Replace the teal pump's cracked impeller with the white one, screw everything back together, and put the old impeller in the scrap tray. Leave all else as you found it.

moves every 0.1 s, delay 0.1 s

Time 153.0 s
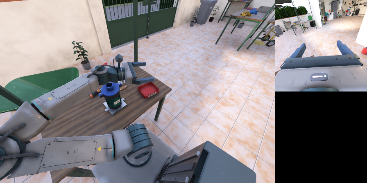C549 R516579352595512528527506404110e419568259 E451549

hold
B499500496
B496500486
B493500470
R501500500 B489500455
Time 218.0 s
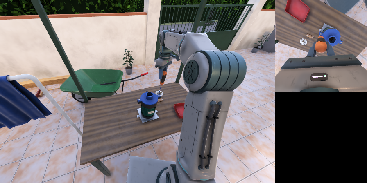C543 R541594385503600494422498437032e544531301 E507542

R501500500500562501500
R501500500500562501500e492499498
R501500499500561501500
R501499499500561501500
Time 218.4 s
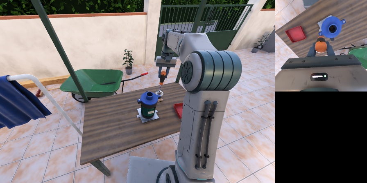C543 R541594386497600493402498520032e542531301 E507542

R501499499500562501500
R501499499500562501500
R501500499500562501500
R500500499500561501500
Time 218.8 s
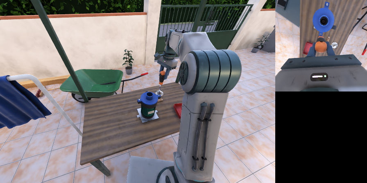C543 R542594385493600498452498588032e539530299 E507542

R500500498500561501500
R500499499500562501500
R500499499500562501500
R500499499500558501500
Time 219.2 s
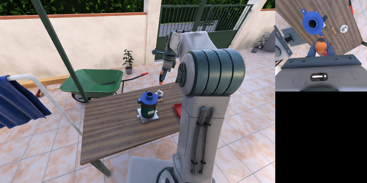C543 R542594385494600504537499593032e537529295 E507542

R499500499500537500500
R500500500500515500500
R500500500500503500500
hold
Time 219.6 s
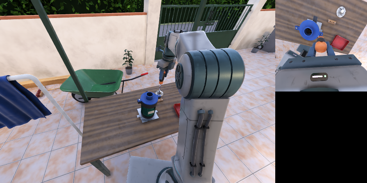C543 R541594385497600507580498560032e535528293 E507542

hold
R501506500
R501512500500496500500
R501510500500475500500
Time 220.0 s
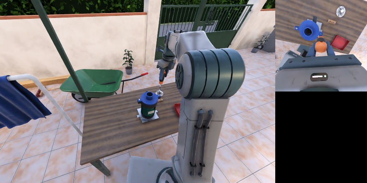C543 R542594385497600507580498560032e535528293 E507542

R501504501500452499500
R501502502499440499500
R500502502499437499500
R500502501500436499500
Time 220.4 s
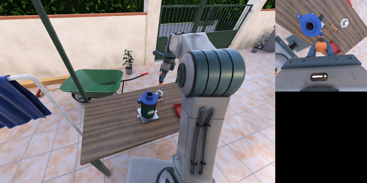C542 R542596385494600504538499593032e537529295 E507542

R499502501500436499500
R499503501500436499500
R498503501500436499500
R498503501500436499500
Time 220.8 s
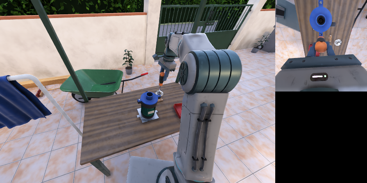C543 R542596385493600498451499587032e539530299 E507542

R498503501499436499500
R498503501499436499500
R499503500500436500500
R499503499500436500500
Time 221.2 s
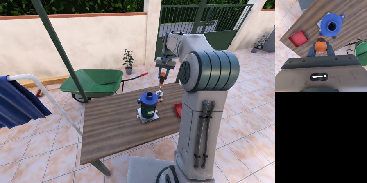C543 R541596386498600493401499517032e541532302 E507542

R498503499499436499500
R498503499499436499500
R499503499499436499500
R500503498499436500500
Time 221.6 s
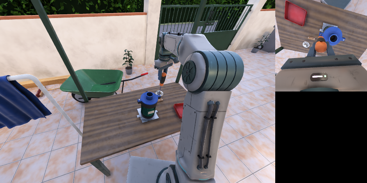C542 R541596385506600495433500425032e544531300 E507542

R500503498499436500500
R500503498499436499500
R500503499499436499500
R500503499499436499500
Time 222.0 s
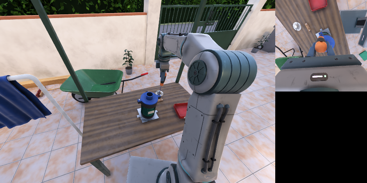C542 R541596385508600500506500400032e545530298 E507542

R501501499499441499500
R501496499
R500491500499498500500
R499490500499529501500
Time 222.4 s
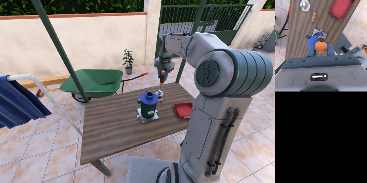C543 R541596384506600505571499430032e548528294 E507542

R499495501500550501500
R499499501500560501500
R499500501500561501500
R500500501500561501500
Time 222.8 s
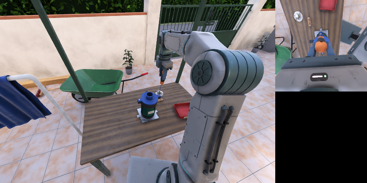C543 R541593385507600500520499402032e546529297 E507542

R500500502500562501500
R501500501500562501500
R501500501500562501500
R501500501500561501500
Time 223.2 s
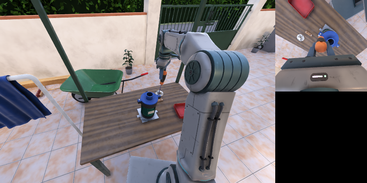C543 R541594385505600495438499422032e544531300 E507542

R501500501500561501500
R501500501500562501500
R502499500500562501500
R502499500500562501500
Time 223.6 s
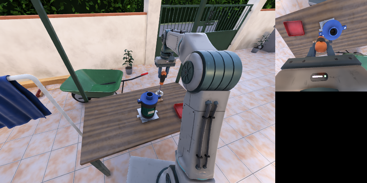C543 R541594386499600493400499497032e542531301 E507542

R502499499500562501500
R501500499500562501500
R501500499500561501500
R501500499500561501500
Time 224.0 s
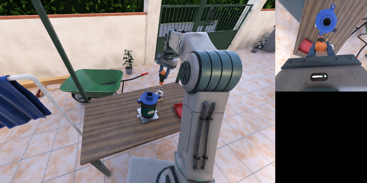C543 R542594385494600496434499575032e540531300 E507542

R501499498500562501500
R500499498500562501500
R500499499500562501500
R500500499500562501500
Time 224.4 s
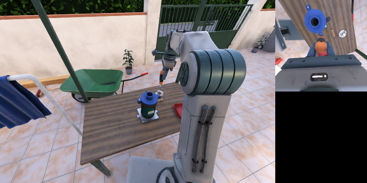C542 R542594385493600502516499599032e538529296 E507542

R500499499501558501500
R499500498500537500500
R500500499500515500500
R500500500
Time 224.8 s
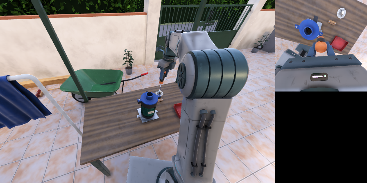C542 R542593384497600507579498562032e536528293 E507542

hold
R500500500
R500506500
R501511500500496500500
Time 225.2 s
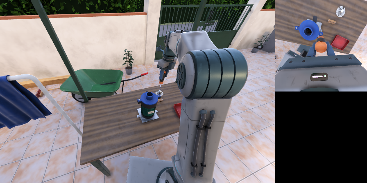C543 R542594384497600507580498560032e535528293 E507542

R501509500500475500500
R501504501500452500500
R501502502500440499500
R500502502499437499500
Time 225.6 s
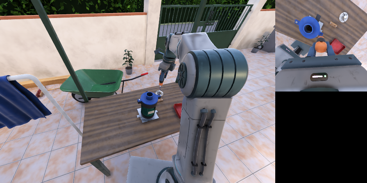C542 R542596385494600506556498583032e537528294 E507542

R500502502500436499500
R500502502500436499500
R499502502500436499500
R498502502500436499500
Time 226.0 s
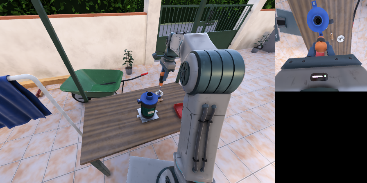C542 R542596385492600499471498596032e540530298 E507542

R498502501500436499500
R498502500500436499500
R498502500500436499500
R498502500499437499500
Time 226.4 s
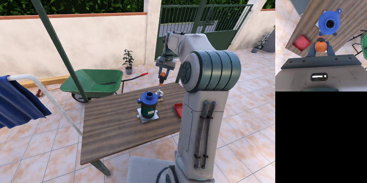C542 R541596386497600494407499537032e542531301 E507542

R498502500499437499500
R498502499499436499500
R499502499499436500500
R499502498499436500500
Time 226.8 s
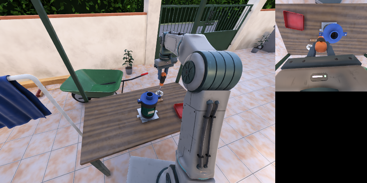C542 R541596386503600493413500451032e543532302 E507542

R499502498499436500500
R499502498500436499500
R500502498499436499500
R501502498499436499500
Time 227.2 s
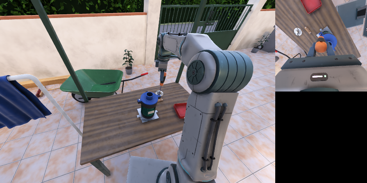C542 R540596385508600498484499401032e545530299 E507542

R501502498499436500500
R501501498499442499500
R500496499
R500490500499499500500
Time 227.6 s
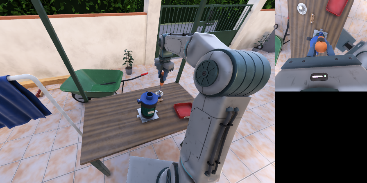C542 R541596384507600505565499424032e548529295 E507542

R500490500500530501500
R499495501500550501500
R498500502500559501500
R499500502500561501500
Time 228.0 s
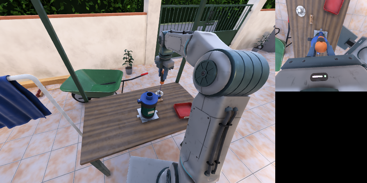C542 R541593384507600502541499409032e547529296 E507542

R501500501500562501500
R501499501500562501500
R500500502500561501500
R501500502500561500500
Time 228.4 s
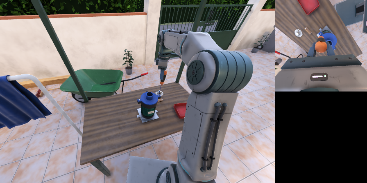C543 R541593385506600496456499410032e545531300 E507542

R502500501500562500500
R502500500500562501500
R501500500500562501500
R502499500500562501500
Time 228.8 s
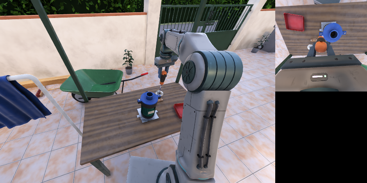C543 R541593386501600492403499476032e543532302 E507542

R502499500500561501500
R502499499500561501500
R501500499500562501500
R501500499500562501500
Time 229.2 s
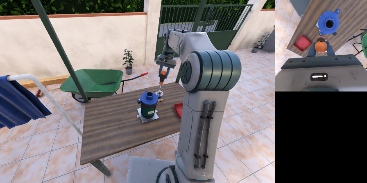C543 R542593386495600494419499559032e541531301 E507542

R501500498501562501500
R501499498501562501500
R500499498500562501500
R500499499500561501500
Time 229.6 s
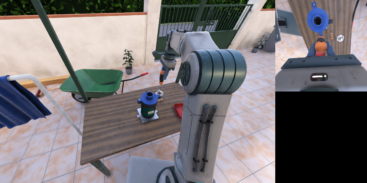C543 R542593385492600501494498600032e539529297 E507542

R500500499500561501500
R500499498500558501500
R500500498500538501500
R500500500500515500500
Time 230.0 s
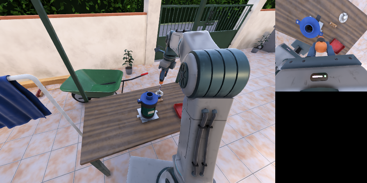C542 R542593384495600506571499570032e537528293 E507542

hold
hold
R500506500500500500500
R500511500499496500500
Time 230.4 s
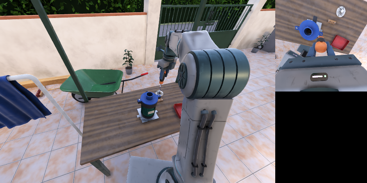C543 R542593384496600507580499560032e536528293 E507542

R500510501499476500500
R501504502500453499500
R501502501500439499500
R500502502500436499500
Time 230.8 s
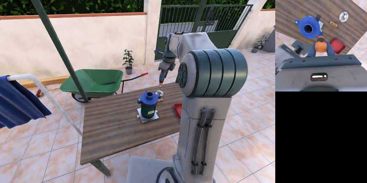C542 R542596385495600505557499582032e537528295 E507542

R500502502500436499500
R499502502500436499500
R499502501500436499500
R498502501500436499500
